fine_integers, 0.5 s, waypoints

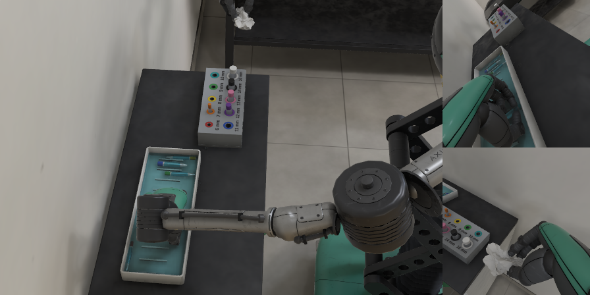R 499 -240 119, -7 36 -93, 97 23 1, 8, tips 11 29 125, 24 53 126, 5 51 128, -10 43 56, -22 42 51. L 550 276 -1, 0 -1 -100, -7 100 -1, 0, tips 18 -36 106, 19 -56 107, 6 -44 65, -10 -40 57, -22 -41 53. Base. Camera 385 898 960, 9 -65 -75, -99 -13 0
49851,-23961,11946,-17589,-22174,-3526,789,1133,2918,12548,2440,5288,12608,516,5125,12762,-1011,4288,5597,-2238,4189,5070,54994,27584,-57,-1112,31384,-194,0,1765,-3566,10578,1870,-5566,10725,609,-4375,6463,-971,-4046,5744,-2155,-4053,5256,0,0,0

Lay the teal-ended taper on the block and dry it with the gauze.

49866,-23892,11937,-17589,-22174,-3521,0,1597,5044,11919,2179,4374,12295,517,3946,12086,-1036,4324,5575,-2208,4192,5061,55005,27605,777,-1106,31385,-182,9,1845,-3894,10375,1970,-5053,10538,609,-4475,6263,-1064,-4320,5557,-2155,-4153,5056,59,16,4
